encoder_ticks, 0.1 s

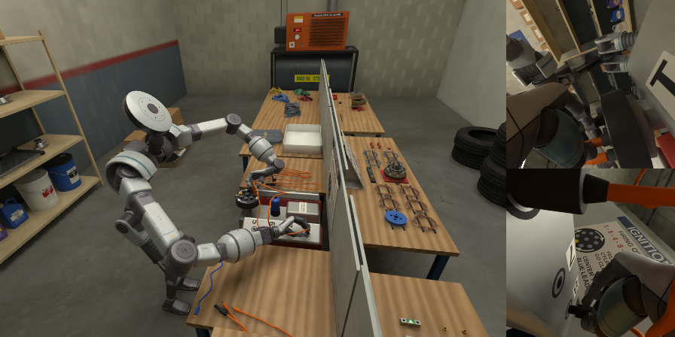R joints 88 39 -89 87 125 24 -97, 912 -56 81, 88 5 -47, 24 80 54, 10, tips 21 43 153, 33 73 154, 8 73 154. L joints 112 54 -120 85 -4 96 -18, 582 204 163, -4 -99 -17, 98 -1 -19, 5, tips 17 -47 152, 36 -70 155, 7 -74 156. Torso joints 459. Base. Camera 876 -1159 1148, -18 84 -52, 98 18 -4
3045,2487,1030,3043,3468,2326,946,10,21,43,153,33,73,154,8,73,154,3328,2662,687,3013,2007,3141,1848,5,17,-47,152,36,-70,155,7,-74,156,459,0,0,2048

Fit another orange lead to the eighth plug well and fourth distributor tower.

3038,2473,1034,3024,3454,2319,957,0,27,82,135,30,56,147,7,55,145,3320,2654,688,3001,2003,3134,1836,0,29,-93,126,28,-43,142,7,-44,140,458,0,0,2048
